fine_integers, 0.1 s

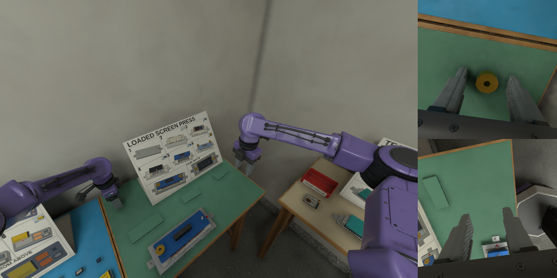R 510 -291 175, 0 0 -100, -93 -38 0, 44. L 629 243 17, 0 0 -100, 93 37 0, 56. Base. Camera 133 -26 670, 75 -24 -62, -30 -95 0
50980,-29096,17538,26011,-17536,24,4359,62893,24280,1739,-17659,-25951,-57,5589,0,0,0

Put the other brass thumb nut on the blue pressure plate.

50956,-29098,17550,26011,-17537,22,4359,62911,24285,1623,-17672,-25970,75,1989,-10,-2,4
